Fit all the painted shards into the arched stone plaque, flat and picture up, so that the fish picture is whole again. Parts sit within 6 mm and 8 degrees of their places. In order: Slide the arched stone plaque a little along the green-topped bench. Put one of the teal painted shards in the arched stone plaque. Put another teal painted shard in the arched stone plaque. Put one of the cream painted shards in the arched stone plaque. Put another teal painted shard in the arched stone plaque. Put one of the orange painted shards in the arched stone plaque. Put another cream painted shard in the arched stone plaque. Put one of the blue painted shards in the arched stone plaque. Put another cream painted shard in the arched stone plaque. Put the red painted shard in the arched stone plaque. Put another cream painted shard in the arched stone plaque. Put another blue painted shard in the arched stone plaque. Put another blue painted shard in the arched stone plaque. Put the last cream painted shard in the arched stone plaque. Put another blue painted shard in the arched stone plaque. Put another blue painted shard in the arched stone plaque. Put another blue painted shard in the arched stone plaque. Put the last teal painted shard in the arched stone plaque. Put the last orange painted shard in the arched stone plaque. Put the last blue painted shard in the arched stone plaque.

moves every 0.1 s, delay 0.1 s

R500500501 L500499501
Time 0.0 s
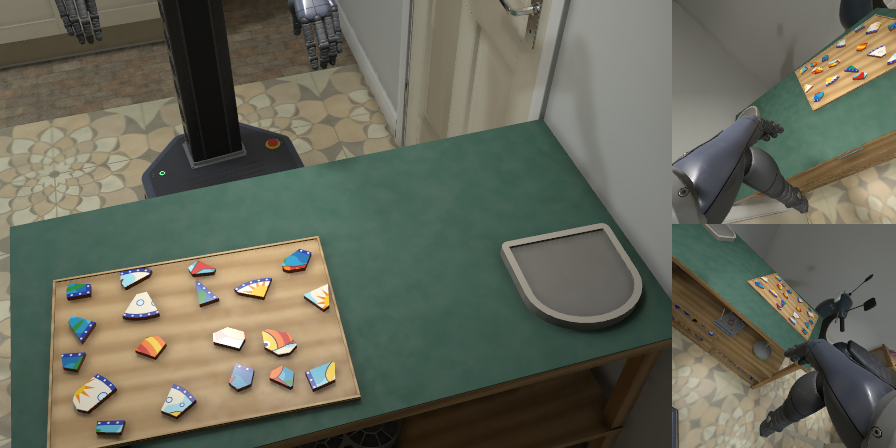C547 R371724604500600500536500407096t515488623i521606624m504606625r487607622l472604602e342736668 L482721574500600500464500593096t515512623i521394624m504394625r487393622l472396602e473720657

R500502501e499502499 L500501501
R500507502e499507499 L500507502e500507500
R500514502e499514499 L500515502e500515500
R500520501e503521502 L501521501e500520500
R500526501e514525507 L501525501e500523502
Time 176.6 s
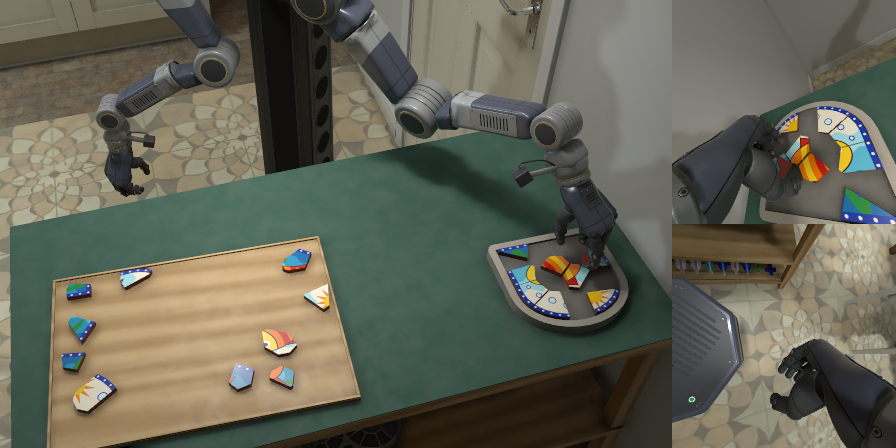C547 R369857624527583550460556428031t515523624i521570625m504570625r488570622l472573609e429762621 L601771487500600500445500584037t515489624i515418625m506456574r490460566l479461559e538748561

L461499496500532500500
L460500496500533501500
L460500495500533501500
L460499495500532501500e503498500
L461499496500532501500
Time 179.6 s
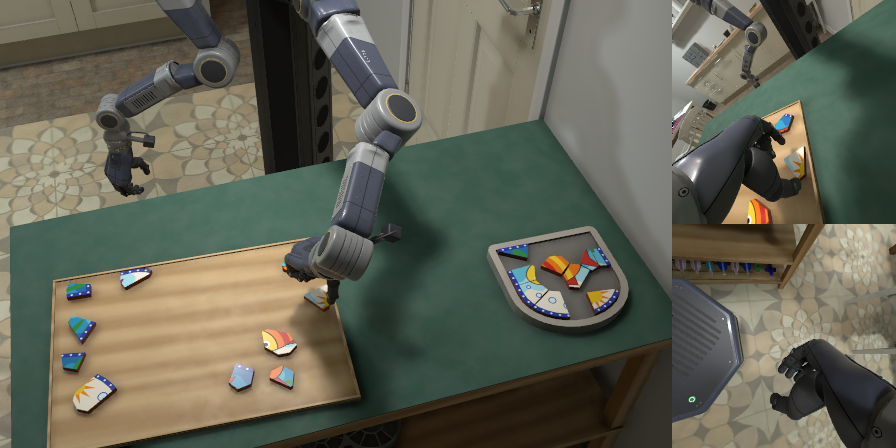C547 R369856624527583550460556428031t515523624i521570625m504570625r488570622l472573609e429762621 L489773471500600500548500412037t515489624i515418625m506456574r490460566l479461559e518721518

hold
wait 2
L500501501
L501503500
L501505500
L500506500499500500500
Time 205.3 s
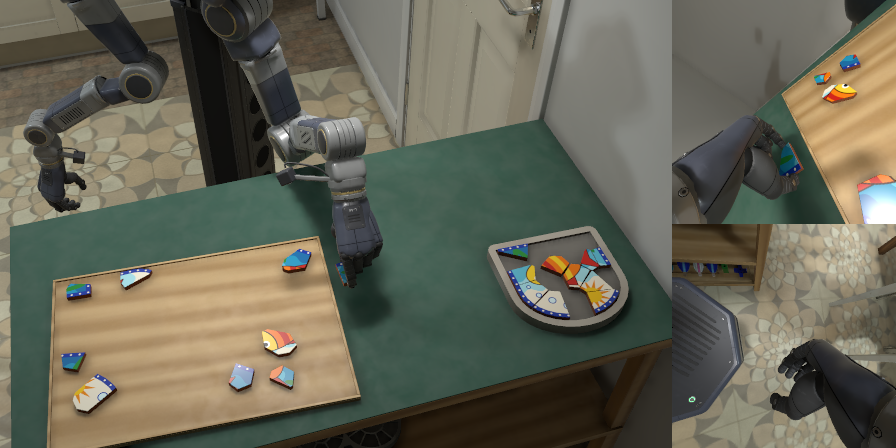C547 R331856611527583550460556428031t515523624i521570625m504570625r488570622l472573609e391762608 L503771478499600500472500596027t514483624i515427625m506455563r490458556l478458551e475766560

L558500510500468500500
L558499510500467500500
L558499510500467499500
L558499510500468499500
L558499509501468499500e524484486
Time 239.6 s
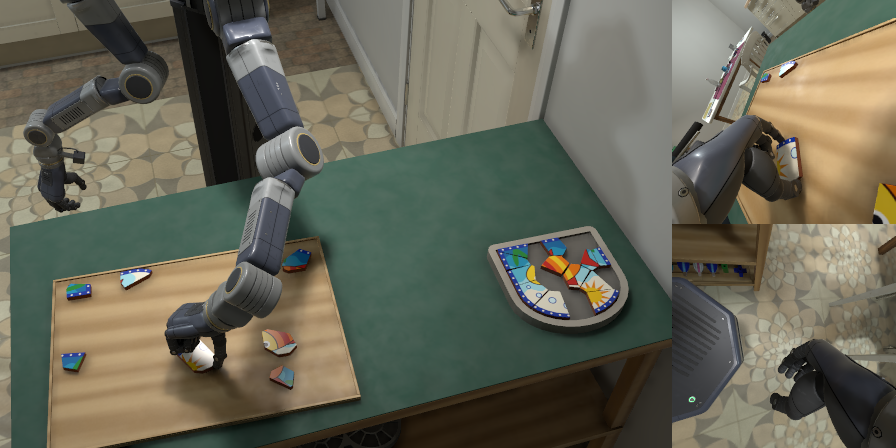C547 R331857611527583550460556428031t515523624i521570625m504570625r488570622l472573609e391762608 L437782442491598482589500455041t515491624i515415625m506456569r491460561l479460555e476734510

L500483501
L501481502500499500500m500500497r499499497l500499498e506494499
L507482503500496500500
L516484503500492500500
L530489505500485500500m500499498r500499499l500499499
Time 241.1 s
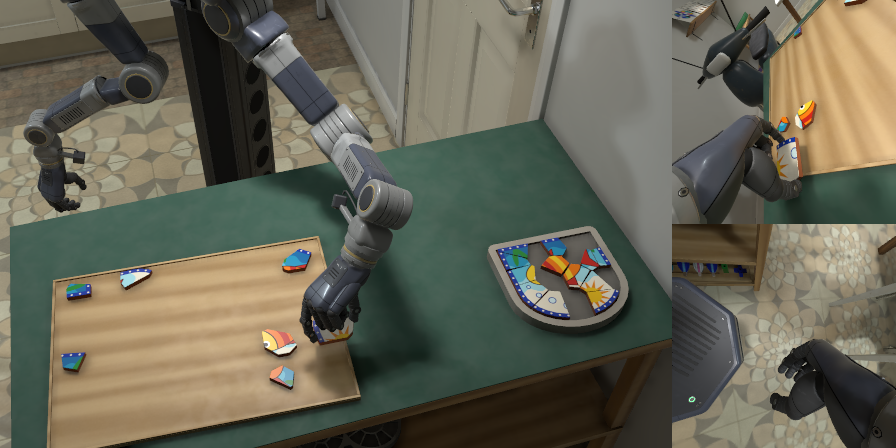C547 R331857611527583550460556428031t515523624i521570625m504570625r488570622l472573609e391762608 L497771448511598484582500557041t515492624i515416625m506455562r490457556l478458551e498745538

L561498507500468499500e510498514
L562498507499468499500
L562499507499468499500
L562499506500468500500
L562499506500468500500
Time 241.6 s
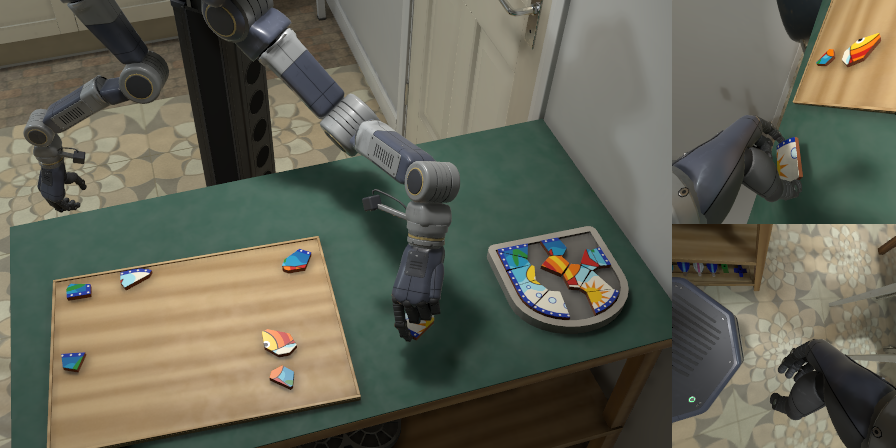C547 R331856611527583550460556428031t515523624i521570625m504570625r488570622l472573609e391762608 L532771452519598493535500594041t515492624i515416625m506455562r490457556l478458551e503744544

L562500506500468499500
L562501506500469499500
L558501506500470499500
L552501505500473499500
L538501503500480499500
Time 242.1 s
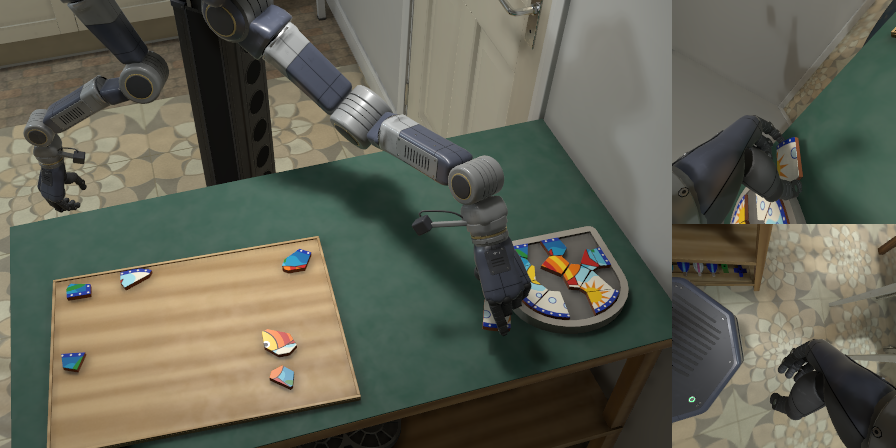C547 R331856611527583550460556428031t515523624i521570625m504570625r488570622l472573609e391762608 L566772455518598505476500597041t515492624i515416625m506455562r490457556l478458551e508735540

L524501502500487499500
L511500501500494499500
L504499501500498499500
hold
hold
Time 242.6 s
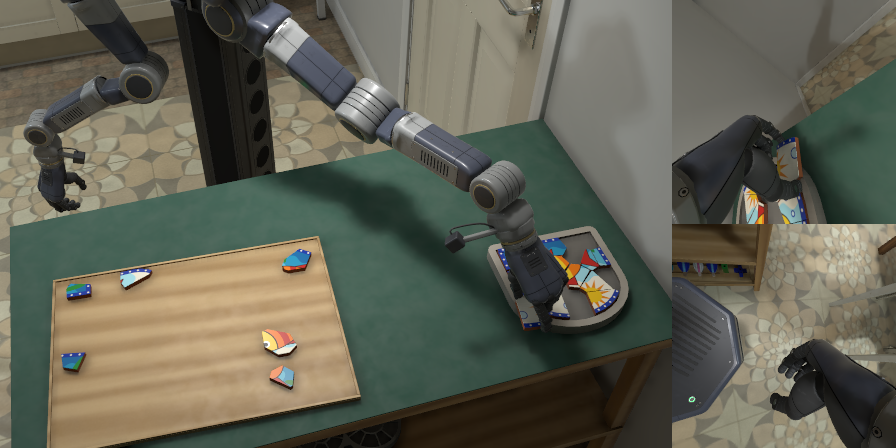C547 R331857611527583550460556428031t515523624i521570625m504570625r488570622l472573609e390762608 L578773456517598509455500589041t515492624i515416625m506455562r490457556l478458551e509728535

hold
B497503500
Lt501489500i500511500 B487511500
B475521499
B465528499
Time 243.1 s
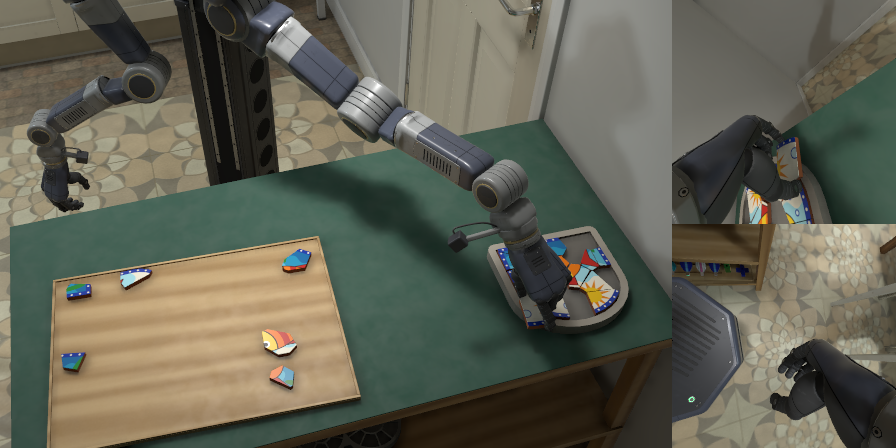C547 R334857612528582550461557428031t515523624i521570625m504570625r488570622l472573609e393762609 L581773457518598509455500590041t515492624i515416625m506455562r490457556l478458551e512728536

B462531499
B467528499
B478519499
B491507500
hold
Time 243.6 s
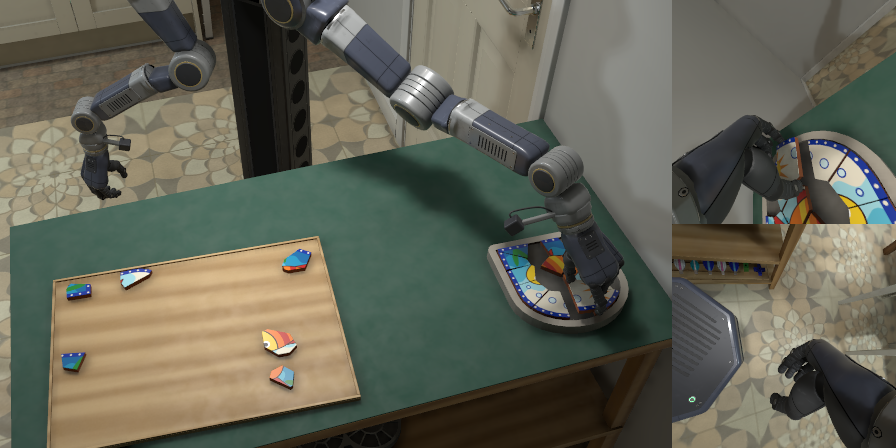C547 R356856621526583549460556428031t515523624i521570625m504570625r488570622l472573609e414762617 L603774466517598509456500590041t515492625i515416625m506455562r490457556l478458551e533728544

hold
hold
hold
hold
hold
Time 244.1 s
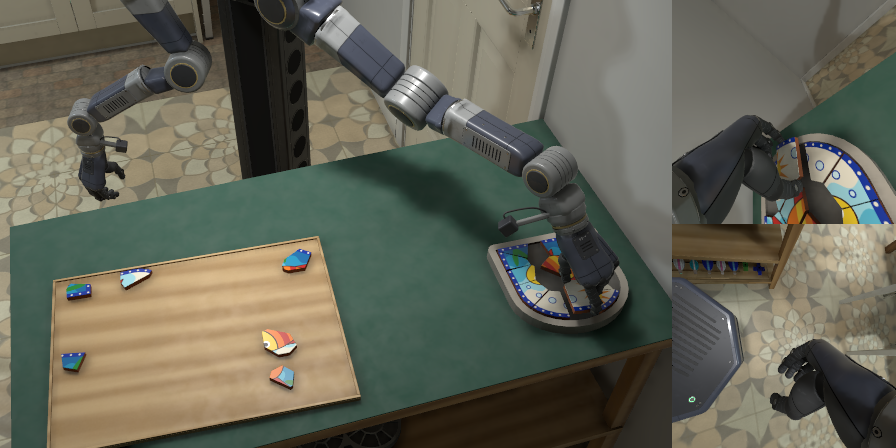C547 R354856620527583549460556428031t515523624i521570625m504570625r488570622l472573609e414762617 L601774465518598509456500590041t515492625i515416625m506455562r490457556l478458551e532728544

hold
hold
hold
hold
hold
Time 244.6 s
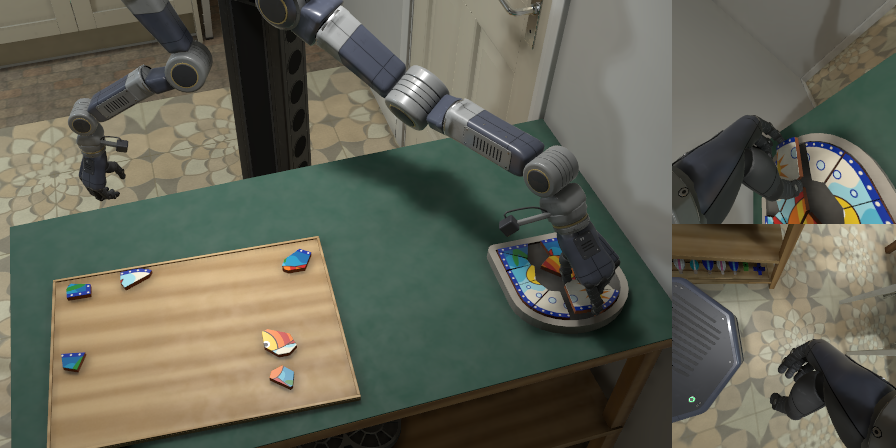C547 R354857620527583550460556428031t515523624i521570625m504570625r488570622l472573609e414762617 L601773465518598509456500590041t515492625i515416625m506455562r490457556l478458551e533728544

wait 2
L499499502
L498501503500501500500
L498503504
L498504504499501500500t499489499i501511499
L499504503
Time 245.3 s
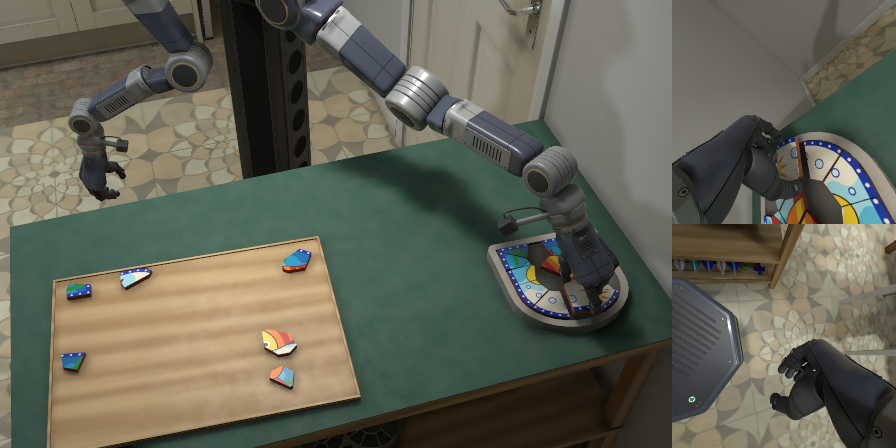C547 R354857620527583550460556428031t515523624i521570625m504570625r488570622l472573609e414762617 L601774465518598509457500590041t515492625i515416625m506455562r490457556l478458551e532729544

L500504502
L499504501
L499505501
L499504501
L500503501t501491500i501508500
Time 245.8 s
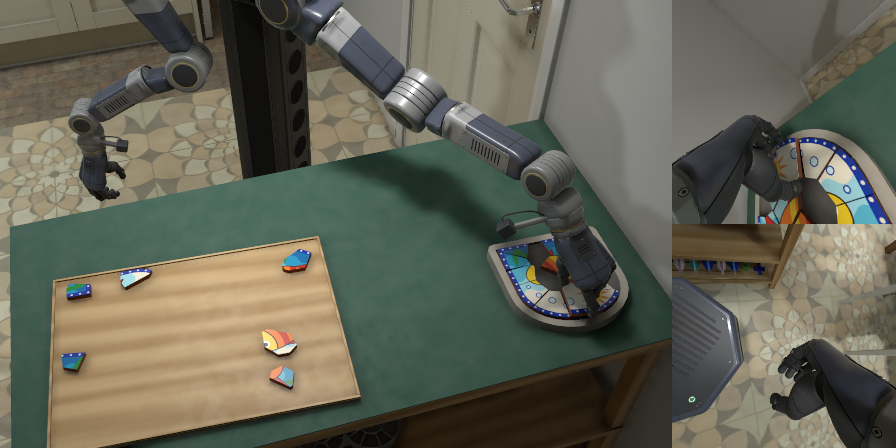C547 R354857620527583550460556428031t515523624i521570625m504570625r488570622l472573609e414762617 L601777466518598508457500590041t514492624i515416625m506455562r490457556l478458551e532730545

Lt500497500i500503500
Lt500501500i500499500
Lt500502500i500498500
Lt500503500i500497500
Lt500504500i500496500
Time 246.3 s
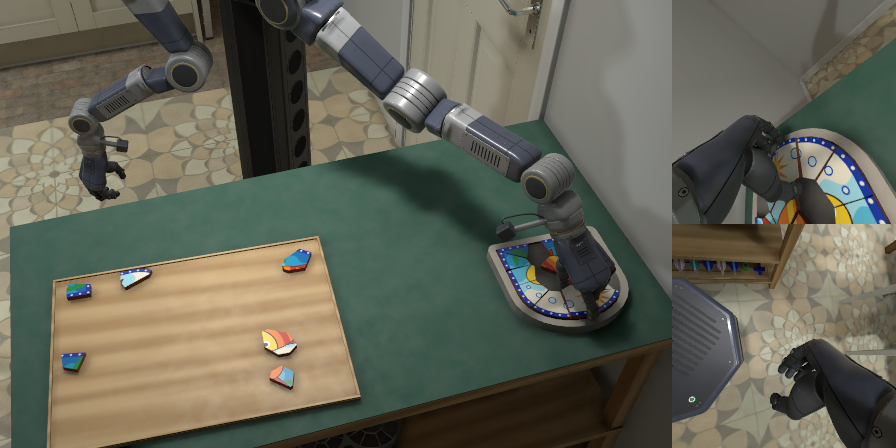C547 R354857620527583550460556428031t515523624i521570625m504570625r488570622l472573609e414762617 L601779466518598508457500590044t514494624i515414625m506455562r490457556l478458551e532730545

Lt500503500i500496500m500501503r500501502l500501501
Lm500502507r500504504l501503503
Lm500502507r500501505l500501504
Lt501500500m500500506r500501503l500501503
Lm500499505r500499504l500501505
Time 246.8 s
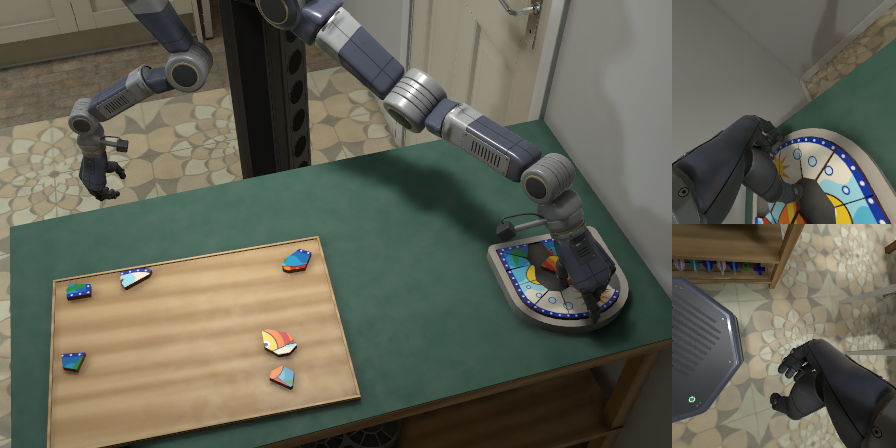C547 R354857620527583550460556428031t515523624i521570625m504570625r488570622l472573609e414762617 L601778466518598508457500590048t514497624i515410625m506457568r490460559l479460553e532730545

Lm500499504r500500504
Ll501500504
Lr500500502
L499496502
L499492502r500501501
